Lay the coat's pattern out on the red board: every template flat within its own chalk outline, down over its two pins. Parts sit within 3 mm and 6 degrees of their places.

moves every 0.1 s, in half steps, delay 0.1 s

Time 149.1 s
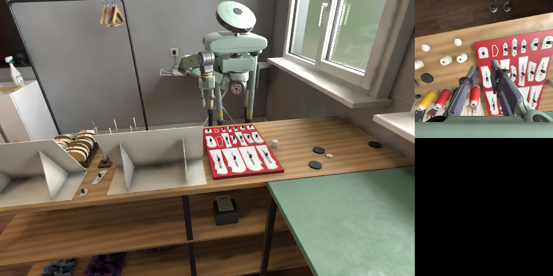C530 R490618556500600500600500497028e455584635

B502462500
B502460500
B502460501
B503459501
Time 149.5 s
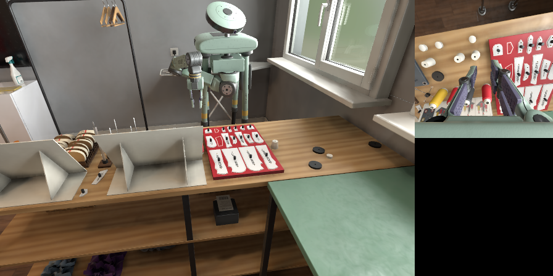C530 R474618554500600500600500497028e439584633

B503457501
B503456500
B502455501
B502454501
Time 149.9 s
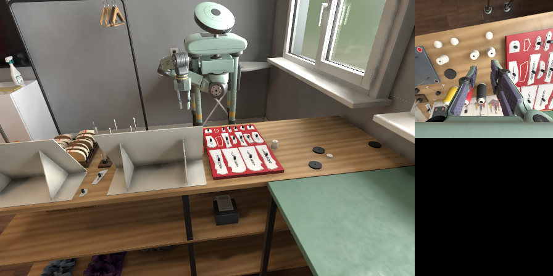C530 R457618551500600500600500497028e422584630

B502454501
B503454500
B503453500
B503452501
